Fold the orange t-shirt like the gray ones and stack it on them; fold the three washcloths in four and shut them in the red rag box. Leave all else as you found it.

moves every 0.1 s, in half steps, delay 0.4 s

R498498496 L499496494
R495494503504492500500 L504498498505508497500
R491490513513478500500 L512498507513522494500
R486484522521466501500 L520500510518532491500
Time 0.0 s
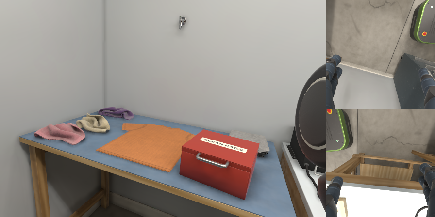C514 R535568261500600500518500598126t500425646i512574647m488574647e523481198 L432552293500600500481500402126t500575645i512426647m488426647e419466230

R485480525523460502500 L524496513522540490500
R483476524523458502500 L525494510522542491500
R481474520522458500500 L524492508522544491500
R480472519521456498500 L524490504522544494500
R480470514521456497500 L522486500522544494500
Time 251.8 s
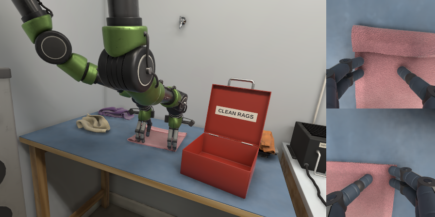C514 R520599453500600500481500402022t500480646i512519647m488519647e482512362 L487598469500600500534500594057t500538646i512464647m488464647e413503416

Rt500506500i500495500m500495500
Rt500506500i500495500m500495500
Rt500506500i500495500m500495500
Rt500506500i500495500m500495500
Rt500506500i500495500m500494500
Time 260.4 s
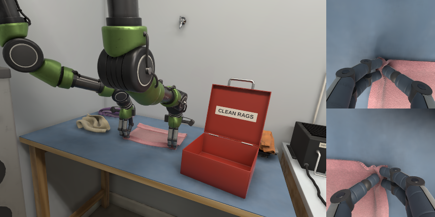C514 R519597453500600500482500402000t500489646i512506647m488506647e482512361 L464597471500600500536500593000t500511645i512495646m488496646e391511407

R479430488504496498500t500527485 L480430481504498498500
R480426485 L480426481
R478424482502496499500 L478424477504498498500
R479420479504496498500 L479422475
R479420475504496498500 L477420471504498498500
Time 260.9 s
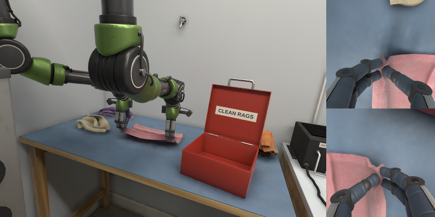C514 R516585452501600502483502401000t500489646i512506647m488506647e479513355 L460585469501600502534498594000t500511645i512495646m488496646e384512402

R477420471504496498500 L478420468504498498500
R477420467504496498500 L477420467504498498500
R476420465504496498500 L476420465504498498500
R476420460504496498500 L476420465504498498500
R477422458504496498500 L477422462504498498500
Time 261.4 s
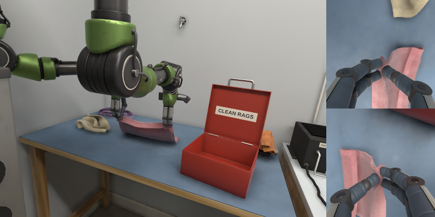C514 R512570448502600505486505401000t500489646i512506647m488506647e476513347 L456570464502600505533495594000t500511645i512495646m488496646e377513396

R477424458504496498500 L479426461504498498500m500519490
R480428459504496498500 L481428460504498498500
R481430460504496498500 L482430462504498498500
R483436461504496498500 L483434464504496498500
R484438463504496498500 L485440465504496498500
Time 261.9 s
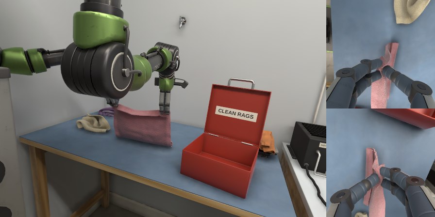C514 R507554441503600507489508401000t500489646i512506647m488506647e472512339 L452554458503600507532492594000t500511645i512495646m488496646e370513393

R485444465504496498500 L488444466504498498500
R489448468504496498500 L488448466504498498500
R490454469504496498500 L490452469504498498500
R491458473 L490458471
R495472480502498499500 L493472481
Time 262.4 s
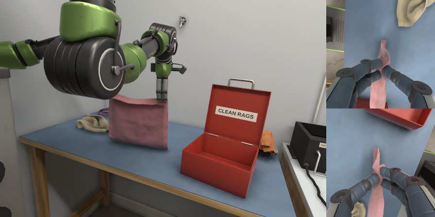C514 R504541434504599510491511401000t500489646i512506647m488506647e470511332 L449541451505599510530489595000t500511645i512495646m488496646e366512391

R497484488 L497484488
hold
hold
hold
hold
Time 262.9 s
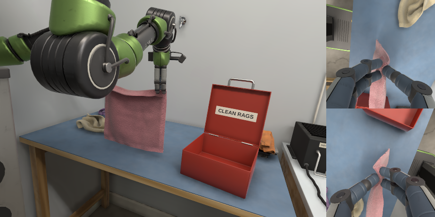C514 R502533429505599513494513401000t500489646i512506647m488506647e468510329 L447533445506599512529487595000t500511645i512495646m488496646e365512392

hold
hold
hold
hold
hold
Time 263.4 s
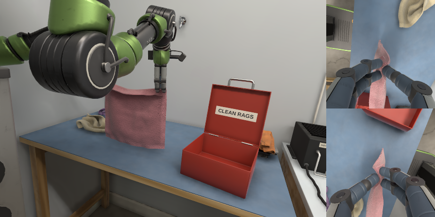C514 R502532428505599513494513401000t500489646i512506647m488506647e468510329 L447532445505599512529487595000t500511645i512495646m488496646e365512392

hold
hold
hold
hold
hold
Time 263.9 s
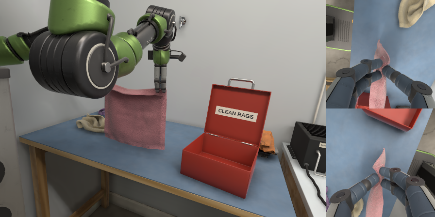C514 R502532428505599513494513401000t500489646i512506647m488506647e468510329 L447532445505599512529487595000t500511645i512495646m488496646e365512392

hold
hold
hold
hold
hold
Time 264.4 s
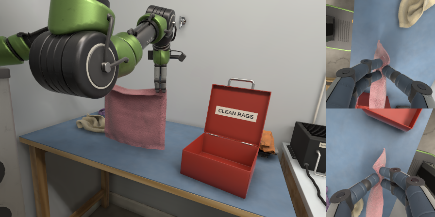C514 R502532428505599513494513401000t500489646i512506647m488506647e468510329 L447532445505599512529487595000t500511645i512495646m488496646e365512392

hold
hold
hold
R502506508 L503506510
R505512520 L505514520
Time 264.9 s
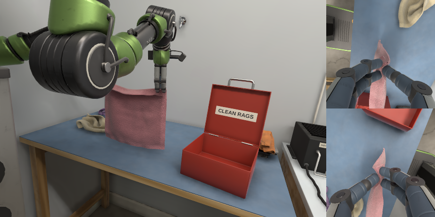C514 R502532428505599513494513401000t500489646i512506647m488506647e468510329 L447532445505599512529487595000t500511645i512495646m488496646e365512392

R509520531 L509520531
R512522539 L509524538
R512528543 L512528543502500499500
R514530547 L514530547
R513534549 L515534548
R514536551 L514536551
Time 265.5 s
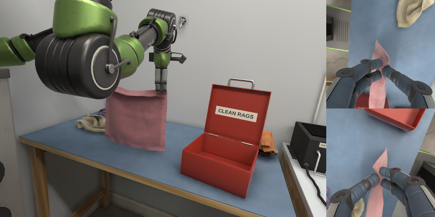C514 R503535432505599512494513401000t500489646i512506647m488506647e470511332 L448535449505599512529487595000t500511645i512495646m488496646e367512392

R515538553 L515540553
R515542555 L515542555
R516544557 L516546557
R516548557 L516548557
R515550555 L516550557
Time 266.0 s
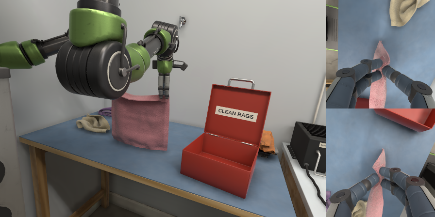C514 R507542443505599512494512401000t500489646i512506647m488506647e473512341 L451542459505599513529486595000t500511645i512495646m488496646e372513394

R516552557 L514552556
R516552557 L515552555
R515554555 L515554555
R515552553 L515552555
R514552551 L514552551
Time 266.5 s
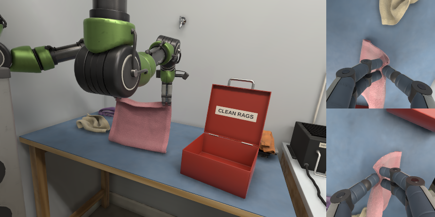C514 R510552454505599512494512401000t500489646i512506647m488506647e477513350 L455552471505599513529486595000t500511645i512495646m488496646e378513397

R515550548500502500500 L513550549500500500500
R514548547 L512550548498500501500
R513546545498504501500 L513548545496500502500
R511544541496504502500 L512544543496500502500
R510542539496506502500 L512542539496500502500
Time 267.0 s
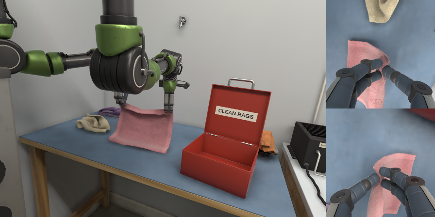C514 R513563465505599512494512401000t500489646i512506647m488506647e480513360 L458563482505599512529487595000t500511645i512495646m488496646e384512403

R510538535496504502500 L510538535496498502500
R509536531496504502500 L509534531
R506530526496504502500 L506530526496500502500
R504520518 L503520516
hold
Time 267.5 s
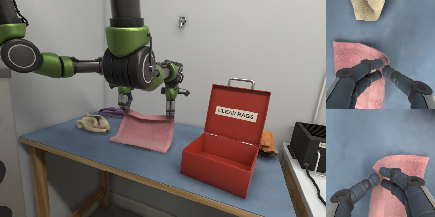C514 R516572474504599509490510401000t500489646i512506647m488506647e484511370 L461572491504599509529490595000t500511645i512495646m488496646e391511410

L499502503
hold
hold
hold
R497486490 L497486490
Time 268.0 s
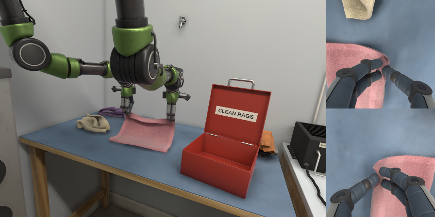C514 R517576478503600508489508401000t500489646i512506647m488506647e485510375 L462576495503600508529492595000t500511645i512495646m488496646e394510413

R493470481 L495472480
R490450465 L490452465
R485436452 L484436452
R480422436 L480422436
R477414425 L477412425
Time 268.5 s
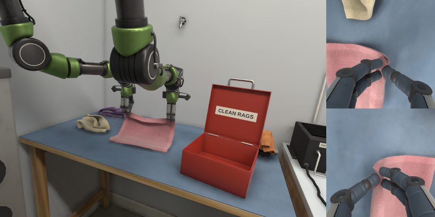C514 R517575477503600508489508401000t500489646i512506647m488506647e485510374 L462575494503600508529492595000t500511645i512495646m488496646e393510412

R473406413 L473406413
R472402405 L470404406
R469400399 L468402398
R466402394 L468402393
R464412384 L464412384
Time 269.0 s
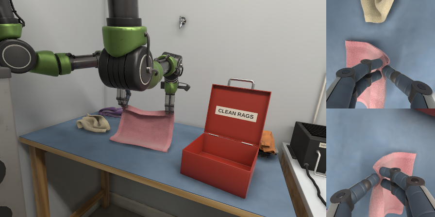C514 R513558463504600508489509401000t500489646i512506647m488506647e481512361 L458558480503600508529491595000t500511645i512495646m488496646e385512404

R461426374 L462424376
R459446366 L458446367
R459462364 L457464365
R464482384 L461484383
R473500417 L472502416
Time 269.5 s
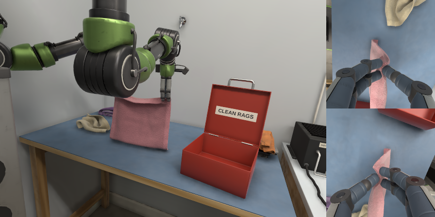C514 R507542443504600508489509401000t500489646i512506647m488506647e474513343 L452542460503600508529491595000t500511645i512495646m488496646e374513395

R493532481 L493534481
R514562542 L515562544
R529578592 L529578592
R537580618 L537580618
R538576624 L536576625
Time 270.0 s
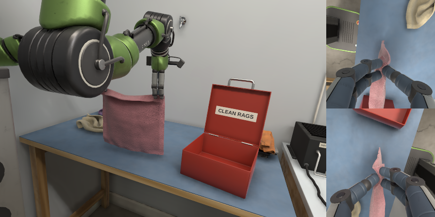C514 R500538423504600508489509401000t500489646i512506647m488506647e467508324 L445539440503600509529491595000t500511645i512495646m488496646e361512391

R535572623 L535572623
R534570615 L532572616
R529570606 L530572608
R527570596 L528572598
R525570588 L526570590
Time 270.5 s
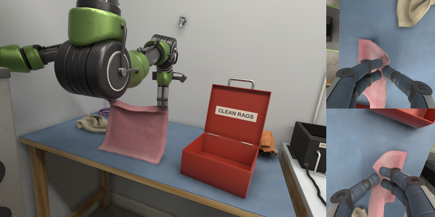C514 R507554444503600507489507401000t500489646i512506647m488506647e474512342 L452554461503600507529492595000t500511645i512495646m488496646e373513394

R522566578 L522566578
R519560566 L519560566
R516548550 L514550551
R511538537 L509538538
R506522522 L504524522
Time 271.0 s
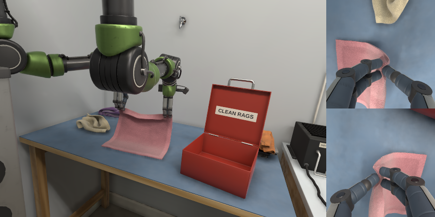C514 R513569464503600507489507401000t500489646i512506647m488506647e481512361 L458569481503600507529492595000t500511645i512495646m488496646e385512404

hold
R499502503
hold
hold
R497500488 L497498488
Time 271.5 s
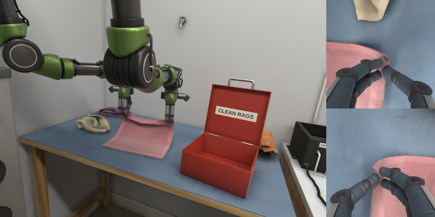C514 R515576472503600507489508401000t500489646i512506647m488506647e483511369 L460576489503600508529492595000t500511645i512495646m488496646e390511409

R495500476 L495500476
R491502464 L491500464
R490502456 L488502457
R488502452 L486504453
R486506449 L486508449
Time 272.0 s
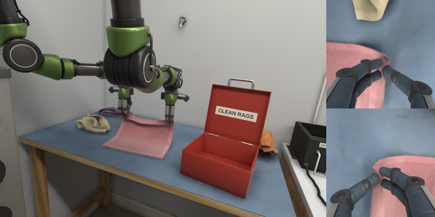C514 R515577471503600508489508401000t500489646i512506647m488506647e483511368 L460577488503600508529492595000t500511645i512495646m488496646e390511408

R485510445 L485510447
R485514445 L484514443
R484520443 L484520443
R483526442 L481526443
R483532442 L481532443
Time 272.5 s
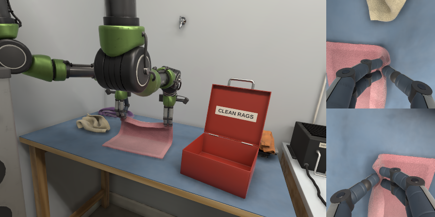C514 R513578462503600508489508401000t500489646i512506647m488506647e480513359 L458578479503600508529491595000t500511645i512495646m488496646e384512403

R482534444 L483534446
R484538448 L484538448
R485540452 L485540452
R485540456 L485542456
R486540458 L487540460
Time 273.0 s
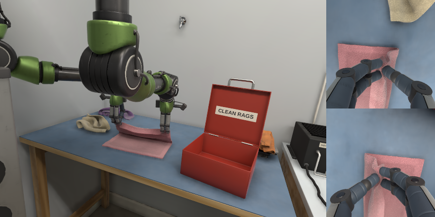C514 R510583451503600508489508401000t500489646i512506647m488506647e476513349 L454583467503600508529492595000t500511645i512495646m488496646e378513397

R489538463495502503500 L489538463494500501500
R491536467491504504500 L489536468490500503500
R491532473487506506500 L491532473487500504500
R492528479487506506500 L494528478487500506500
R495518485 L495520485
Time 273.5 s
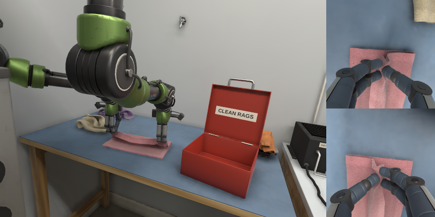C514 R507591442503600507488507401000t500489646i512506647m488506647e474512343 L452591459503600507529492595000t500511645i512495646m488496646e374513395

hold
R497504495
hold
hold
hold
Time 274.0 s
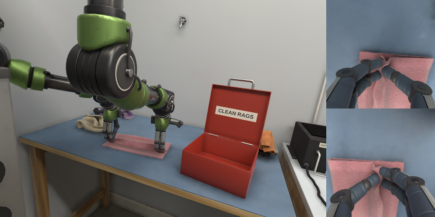C514 R506596438500600500485500401000t500489646i512506647m488506647e474513344 L451596455500600500529500596000t500511645i512495646m488496646e375513396

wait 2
R498486496 L498488496
R497474495 L497476493
R496470487 L495472485
R493474477 L491474478
R491484473 L491484473
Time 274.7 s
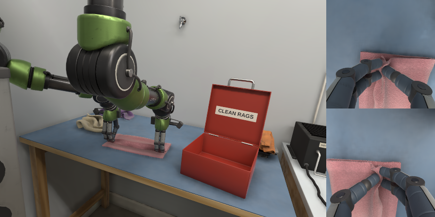C514 R506597438500600500485500401000t500489646i512506647m488506647e474513344 L451596455500600500529500596000t500511645i512495646m488496646e375513396

R491494473 L491494473
R493504481 L494504483
R498512492 L497512490
R500518500 L500518500
R501520506 L503520505
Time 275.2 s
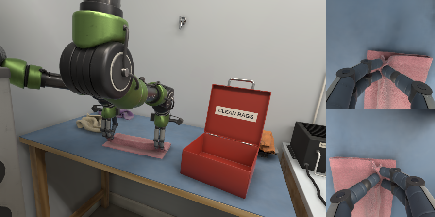C514 R505592434500600500485500401000t500489646i512506647m488506647e473512339 L449592451500600500529500596000t500511645i512495646m488496646e372513394

R502520508 L503520510
R503518510 L503518510
R503516510 L503514510
R502512508 L502512508
L501508506
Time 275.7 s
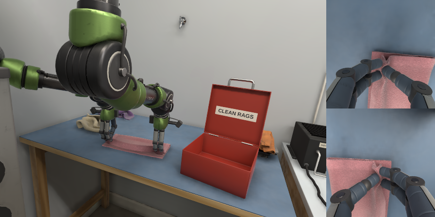C514 R505595434500600500485500401000t500489646i512506647m488506647e473512340 L449595450500600500529500596000t500511645i512495646m488496646e372513394

R500508500
hold
hold
hold
R499504498t500526485i500481490m500479489 L499502503t500476487i500518491
